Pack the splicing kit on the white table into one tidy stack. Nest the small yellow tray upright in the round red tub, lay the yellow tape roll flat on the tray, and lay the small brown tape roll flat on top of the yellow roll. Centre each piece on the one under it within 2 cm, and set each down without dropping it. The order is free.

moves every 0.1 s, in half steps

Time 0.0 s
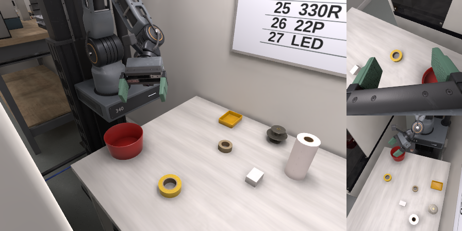C534 R479564368495550413400505508094e437482455

hold
R506502504502500499500
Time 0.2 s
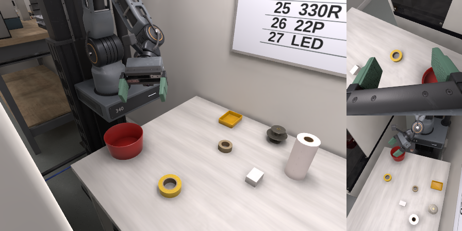C534 R479564368495550413400505508094e437482455

R513508509505502497486
R528514518513506494500
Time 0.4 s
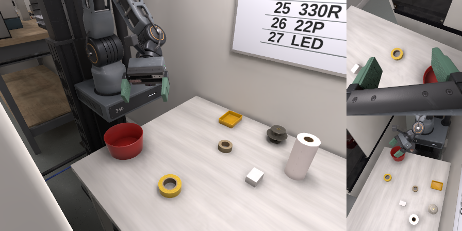C534 R481565370495552415401506510090e437482455

R542522525521510493500
R556530536526512490500
